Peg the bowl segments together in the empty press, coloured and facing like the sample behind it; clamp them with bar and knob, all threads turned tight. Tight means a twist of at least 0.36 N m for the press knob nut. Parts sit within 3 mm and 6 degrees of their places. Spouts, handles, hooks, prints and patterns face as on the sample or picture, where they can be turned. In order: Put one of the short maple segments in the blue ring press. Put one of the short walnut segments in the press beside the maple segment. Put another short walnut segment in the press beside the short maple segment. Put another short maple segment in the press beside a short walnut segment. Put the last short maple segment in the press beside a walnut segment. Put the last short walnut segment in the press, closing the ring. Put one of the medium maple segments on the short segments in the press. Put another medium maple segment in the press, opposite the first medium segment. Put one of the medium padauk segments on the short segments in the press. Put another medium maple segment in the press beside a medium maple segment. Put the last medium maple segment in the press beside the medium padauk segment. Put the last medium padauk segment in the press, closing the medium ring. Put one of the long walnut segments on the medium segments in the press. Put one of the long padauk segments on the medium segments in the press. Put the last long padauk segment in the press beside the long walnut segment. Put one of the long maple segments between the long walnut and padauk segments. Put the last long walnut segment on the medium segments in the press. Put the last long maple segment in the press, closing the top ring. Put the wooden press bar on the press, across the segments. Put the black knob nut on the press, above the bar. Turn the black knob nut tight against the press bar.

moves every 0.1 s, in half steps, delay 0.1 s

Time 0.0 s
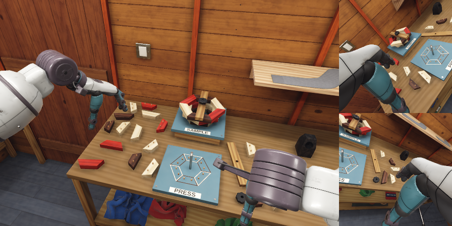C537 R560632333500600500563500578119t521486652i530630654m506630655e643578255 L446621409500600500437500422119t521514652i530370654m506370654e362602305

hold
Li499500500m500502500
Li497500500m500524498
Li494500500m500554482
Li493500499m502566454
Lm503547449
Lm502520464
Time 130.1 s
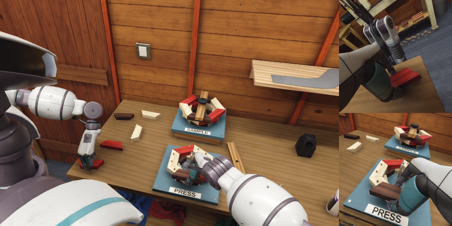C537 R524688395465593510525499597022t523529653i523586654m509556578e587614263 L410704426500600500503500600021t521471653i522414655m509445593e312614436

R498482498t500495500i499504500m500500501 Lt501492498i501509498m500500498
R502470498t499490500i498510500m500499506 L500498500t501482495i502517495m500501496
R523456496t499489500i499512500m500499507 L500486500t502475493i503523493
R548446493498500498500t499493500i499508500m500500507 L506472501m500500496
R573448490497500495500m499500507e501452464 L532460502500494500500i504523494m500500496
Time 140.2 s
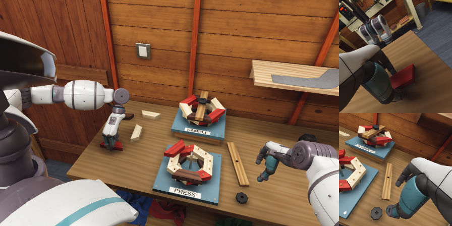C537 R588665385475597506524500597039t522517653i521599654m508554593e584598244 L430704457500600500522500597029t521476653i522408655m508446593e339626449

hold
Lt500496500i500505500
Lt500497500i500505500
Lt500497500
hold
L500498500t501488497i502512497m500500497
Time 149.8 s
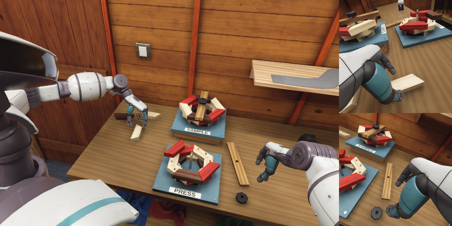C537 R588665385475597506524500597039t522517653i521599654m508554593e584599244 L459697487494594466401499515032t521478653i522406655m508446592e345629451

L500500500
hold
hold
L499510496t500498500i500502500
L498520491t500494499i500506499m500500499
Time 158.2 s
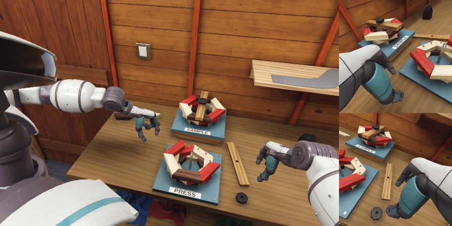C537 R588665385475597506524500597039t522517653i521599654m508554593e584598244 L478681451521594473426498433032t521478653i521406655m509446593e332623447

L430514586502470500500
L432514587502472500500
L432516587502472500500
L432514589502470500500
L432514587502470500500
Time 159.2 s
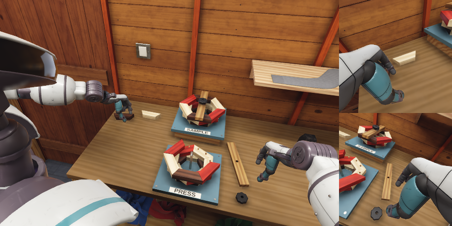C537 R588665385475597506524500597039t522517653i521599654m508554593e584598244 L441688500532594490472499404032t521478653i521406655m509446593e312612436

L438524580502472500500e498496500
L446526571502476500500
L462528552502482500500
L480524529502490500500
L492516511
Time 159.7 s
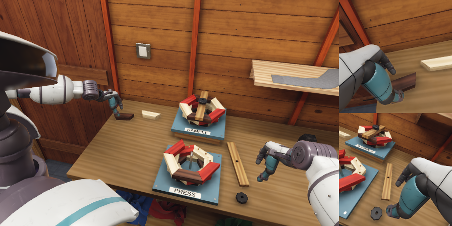C537 R588665385475597506524500597039t522517653i521599654m508554593e584599244 L427695519534594498494500400032t521478653i521406655m509446593e311612436

L498506502500498502500
hold
hold
L504510501t500498500i500502500
L508518500500500498500t500497500i500503500
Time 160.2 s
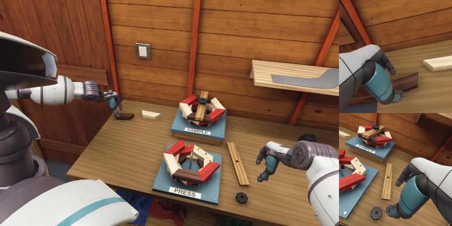C537 R588665385475597506524500597039t522517653i521599654m508554593e584598244 L427696519533594498495500400032t521478653i521406655m509446593e312613436

L511526498t501493499i501507499m500500498
L512528500t500499500i500502500m500500501
L512528500i500499500m500500501
L508524500
L504512499i500498500
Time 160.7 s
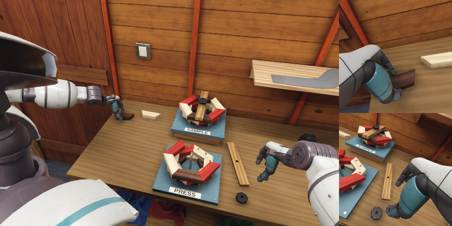C537 R588665385475597506524500597039t522517653i521599654m508554593e584599244 L430703519534594498495500400028t522475653i522409655m509446593e315617437

hold
hold
hold
L500502500t500498500i500502500
Lt500495500i500505500
L500502502
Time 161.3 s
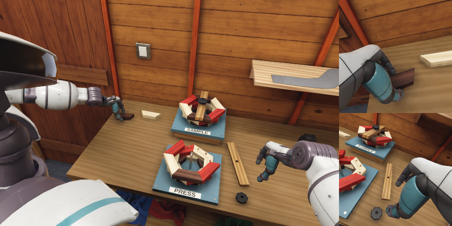C537 R588665385475597506524500597039t522517653i521599654m508554593e584598244 L430704519534594499495500400028t522476653i522408655m509446593e315618438

Lt500496500i501505500
Lt500496500i501505500
Li500505500
Lt500497499i500504499
L500498498t501488497i502512497m500500497
L500486498t501479494i503521494m500501496
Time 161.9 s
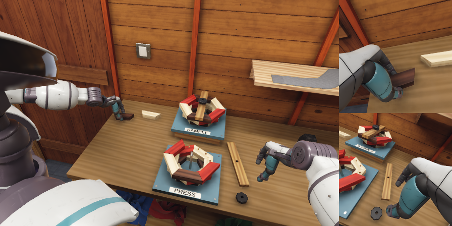C537 R588665385475597506524500597039t522517653i521599654m508554593e584599244 L430705519534594499495500400020t522470653i522414655m509446593e315618438

L500468500t502476494i504522494
L505440497t502476494i503523494m500500496
L514420489i503523493m500500496
L534416474500502500500m500500496
L550422463m500500496e510486510
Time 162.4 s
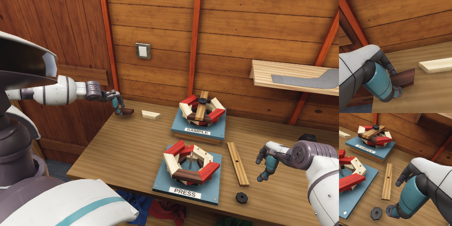C537 R588665385475597506524500597039t522517653i521599654m508554593e584598244 L432693518534594499495500400017t521468653i523415654m509446587e313614437

L566440452498504502500e521496516
L578454446m500500496
L583474439500504500500
L583486439500504500500m500499497
L585492437500504500500
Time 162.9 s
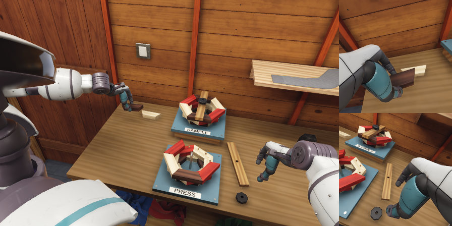C537 R588665385475597506524500597039t522517653i521599654m508554593e584598244 L450678504534594498492500400017t521468653i523415654m509446581e320615441

L585496437500504500500
L585500437500504500500e562532528
L585500437500506500500e568530529
L588500435e572536526
L588500435500504500500e577538523
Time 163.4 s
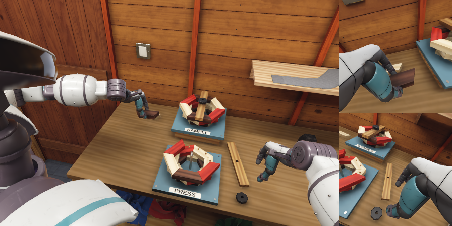C537 R588665385475597506524500597039t522517653i521599654m508554593e584598244 L473677487533594497488501401018t521468653i523415654m509445580e336624448

L585498437500504500500e580534519
L583502437500504500500e584534518
L585502437500504500500e587534515
L585500437500504500500e591532513
L587498437500504500500e594528510
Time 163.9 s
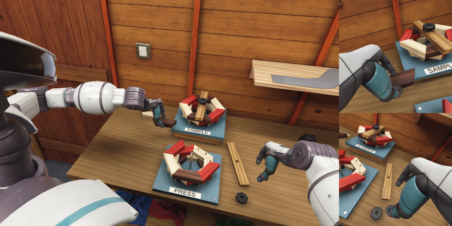C537 R588665385475597506524500597039t522517653i521599654m508554593e584598244 L496677469533594495485501401018t521468653i523415654m509445580e358634453

L585502437500504500500e595528506
L585500437500504500500e596526500
L583504437500504500500e596524496
L581504440500504500500e591520493
L573504447500504500500e583518491
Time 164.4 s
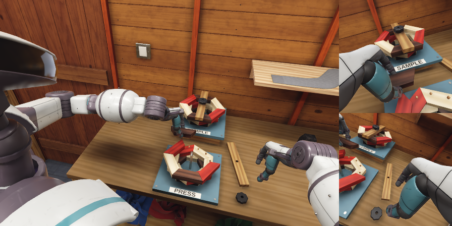C537 R588665385475597506524500597039t522517653i521599654m508554593e584598244 L519677452533594494481501402018t521468653i523415654m509445580e384641454

L554504462e561514491
L531510475e536510493
L514506489
hold
L498500500
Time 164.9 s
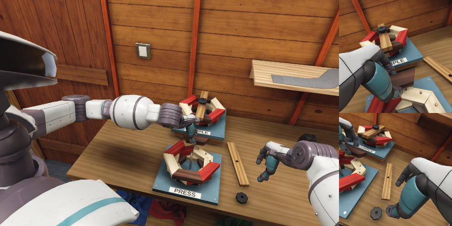C537 R588665385475597506524500597039t522517653i521599654m508554593e584598244 L532679442532594494479501402018t521468653i523415654m509445580e399645452

hold
hold
hold
L496504499500504498500
L493510497499504496500
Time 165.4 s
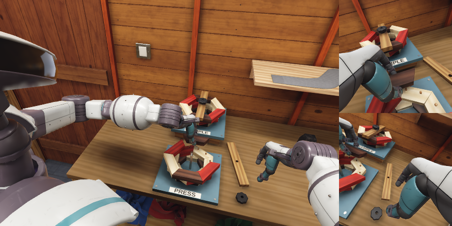C537 R588665385475597506524500597039t522517653i521599654m508554593e584598244 L532679442533594494479501402018t521468653i523415654m509445580e399645452

L493516497498504498500
L496518499
L498518500
L498518498
L496512497
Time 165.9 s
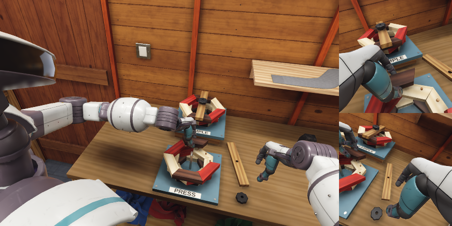C537 R588665385475597506524500597039t522517653i521599654m508554593e584598244 L531683442534594492476500403018t521468653i523415654m509445580e395647451

L496506497
L498504500
L500506500
L500508500
L498508500
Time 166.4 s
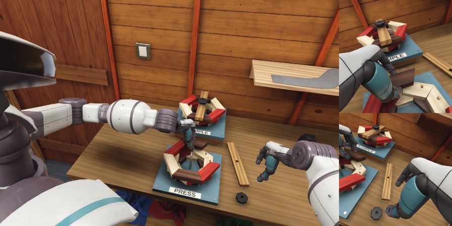C537 R588665385475597506524500597039t522517653i521599654m508554593e584598244 L530685441534594492476500403018t522468653i523415654m509445580e395648451

L498510502
L498514500
L498518500
L498520500
L500514500e498500502
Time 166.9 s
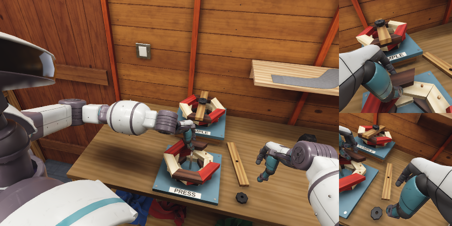C537 R588665385475597506524500597039t522517653i521599654m508554593e584598244 L530687441534594492476501403018t522468653i523415654m509445580e394649450

hold
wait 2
Lt501488497i502512497
L500506500t501500500i500501500
L500504500t500501500i500499500
L500502500
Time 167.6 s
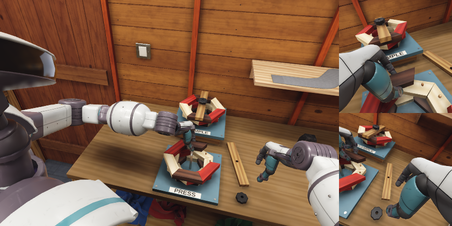C537 R588665385475597506524500597039t522517653i521599654m508554593e584598244 L530688441534594492476501403020t523470653i523414654m509445580e394649450

L500500500t499500500
L500494500t500501500i500499500
L500482500t499505500i499496500m500500501
L497468504t499509500i499492500m500501506
L483456523502500502500t499507500i499494500m500500507
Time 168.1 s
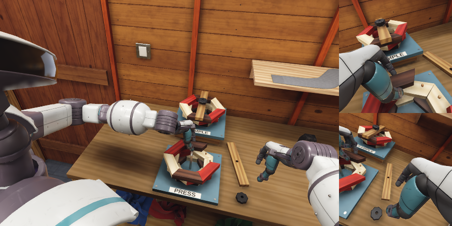C537 R588665385475597506524500597039t522517653i521599654m508554593e584598244 L530686441534594492476500403025t522473653i522410655m509445580e394648451

L467456547501500506500t500503500i500497500m500500508e470462521
L450472570500500508500m500500507e449458521
L439492582502502511500m500500505e436464514
L434506587502502511500m500500503e433470510
L434510587502502511500e436474506
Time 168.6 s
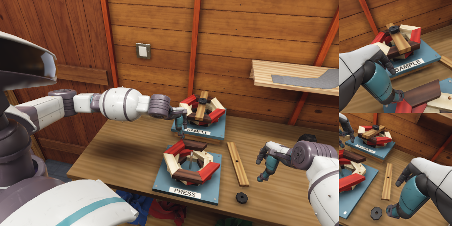C537 R588665385475597506524500597039t522517653i521599654m508554593e584598244 L518678458527596494476501403032t522478653i522406655m509446591e384640455

L434516587502502511500m500500501e440476505
L436514588504502511500e445476502
L436516588504500511500e451478501
L436516588502500511500e455478500
L436518588502500511500e458480498
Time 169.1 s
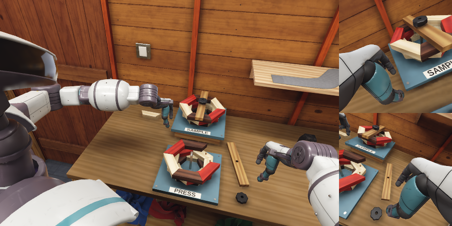C537 R588665385475597506524500597039t522517653i521599654m508554593e584598244 L500682482517598496475500403032t522478653i522406655m509446593e369633456

L437516586504502511500e462482497
L437518586504502511500e466484498
L435522585504500511500e470486498
L437520586504500511500e474486497
L439520586504502511500e478488496
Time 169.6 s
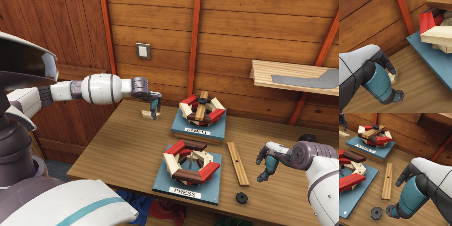C537 R588665385475597506524500597039t522517653i521599654m508554593e584599244 L482688506507600498473500404032t522478653i522406655m509446593e358628456

L442524580502502509500e484492497
L446532571502500509500e488498498
L464530550503500507500
L481522527
L494514509
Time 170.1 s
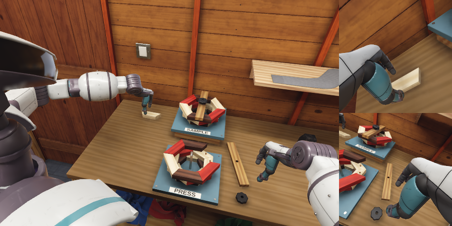C537 R588665385475597506524500597039t522517653i521599654m508554593e584598244 L469695524499600500472499404032t522478653i522406655m509446593e355626455

L498506502
hold
hold
L505510497t500499500i500501500
L509518496t500497500i500502500
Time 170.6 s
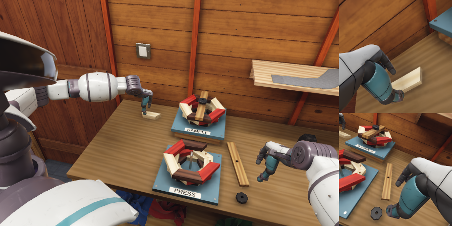C537 R588665385475597506524500597039t522517653i521599654m508554593e584598244 L468696525499600500472500404032t522478653i522406655m509446593e355627455

L511526496t500493499i500507499m500500498
L511528498502500500500t500499500i500501500m500500501
L509528498m500500501
L509522498
L504512499
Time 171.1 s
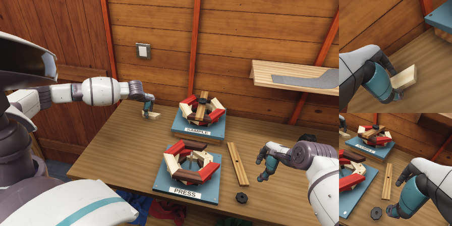C537 R588665385475597506524500597039t522517653i521599654m508554593e584598244 L471703524499600501472500404028t522475653i522408654m509446593e357630454

hold
hold
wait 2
L500502500t500499500i500501500
Lt499496500i500505500
hold
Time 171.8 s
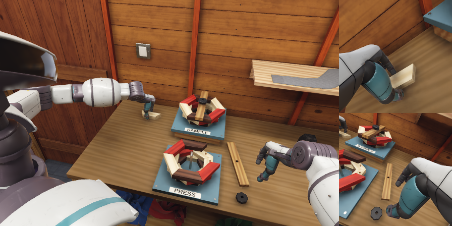C537 R588665385475597506524500597039t522517653i521599654m508554593e584598244 L471704524499600501472501404028t522475653i522408655m509446593e358631454

Lt500496500i501504500
Lt500496500i500504500
Li500504500
Lt500501500i499500500
L500498500t501493498i501508498m500500498
L500486500t502483496i503517496m500501496
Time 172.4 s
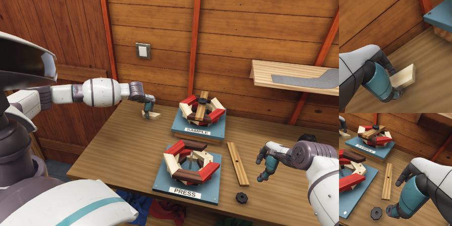C537 R588665385475597506524500597039t522517653i521599654m508554593e584598244 L471704524499600501472501404021t521471653i522413655m509446593e358631454

L500468498t502476494i503523494
L503440493500502500500i503522494m500500496e493472507
L509420485500504500500t502476494i503523494m500500496e492464509
L518412469500508500500m500500496
L526420448498512502500m500500496
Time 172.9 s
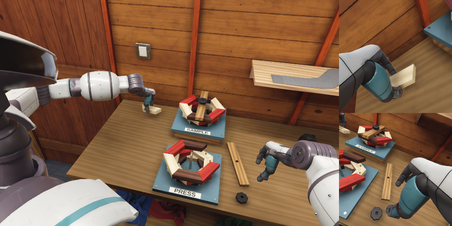C537 R588665385475597506524500597039t522517653i521599654m508554593e584598244 L473690521499600501470501405017t521469653i523416655m509446586e356626456

L538436430498518502500
L546454419500522500500i504523493m500500496
L550476410500522500500e509494504
L550488408498522500500m500499497e515498505
L554494409498524500500e522504504
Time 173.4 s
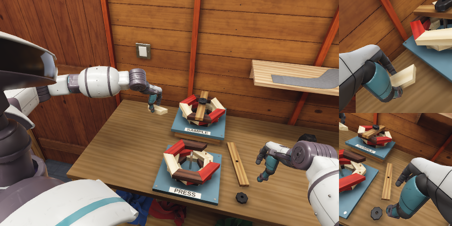C537 R588665385475597506524500597039t522517653i521599654m508554593e584598244 L484677500499600502454501411017t521469653i523416655m509446581e357622457

L556500409498524502500e527510505
L558500409498524500500m500499498e535510507
L560502412498524500500e540512506
L563498414500524500500e548512505
L569496417500524500500e554510506
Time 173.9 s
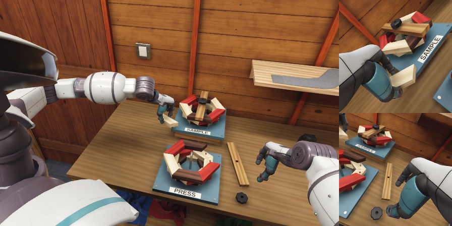C537 R588665385475597506524500597039t522517653i521599654m508554593e584598244 L499677476499600501435500424018t521469653i523416655m509444578e365625458

L570502420498524500500e560512505
L572502422498524500500e564514504
L575498425500524500500e569512503
L577500427500524500500e573510500
L579500430500524500500e576510498
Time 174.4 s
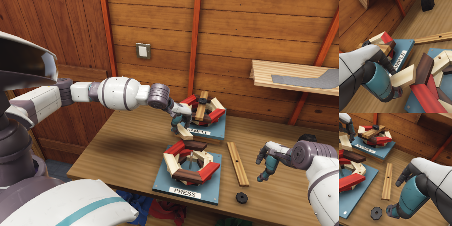C537 R588665385475597506524500597039t522517653i521599654m508554593e584598244 L519677454499600501419500441018t521469653i523416655m509444578e382628459

L580498432500524500500e578508495
L582502432498524500500e581508493
L582500434498522498500e580506489
L577504437500522498500e576508486
L570504444500520498500e570506485
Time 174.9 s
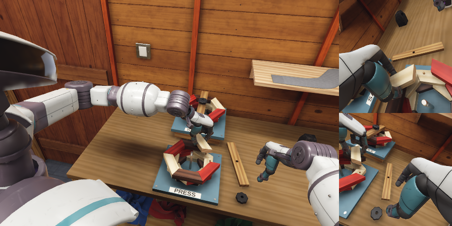C537 R588665385475597506524500597039t522517653i521599654m508554593e584598244 L541677435499600501408499460018t521469653i523416655m509444578e404630457

L551508459500514500500t504476494e551506487
L532508473500508500500e530506492
L514504489500504498500e511502496
hold
hold
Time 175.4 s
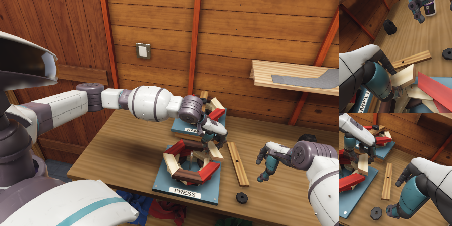C537 R588665385475597506524500597039t522517653i521599654m508554593e584598244 L551679427499600502405500469018t522469653i523416655m509444578e416631454

hold
L497502504496502497500
L495506505494502497500
L493514505496502497500
L492520500498502498500
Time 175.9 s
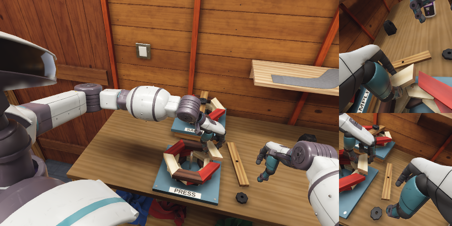C537 R588665385475597506524500597039t522517653i521599654m508554593e584598244 L550680428501600499405501470018t522469653i523416655m509444578e414632454

L492520498
L494516499
L494510499
L494508497
L496506497
